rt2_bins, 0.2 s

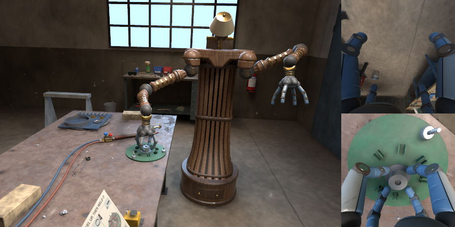R 698 -493 795, 0 0 -100, 98 -20 0, 68, tips 0 -44 178, 43 0 178, 0 43 179, -44 0 179. L 549 480 1163, 32 4 -95, -75 61 -23, 195, tips 0 110 179, 110 0 179, 0 -110 179, -110 0 179. Base. Camera 2235 -78 1571, -94 -15 -31, -16 99 3

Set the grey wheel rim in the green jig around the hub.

0 124 125 152 128 128 125 130 128 119 128 137 128 128 128 137 128 119 128 128 128 128 128 128 128 128 0 128 128 128 128 128 128 128 128 128 128 128 128 128 128 128
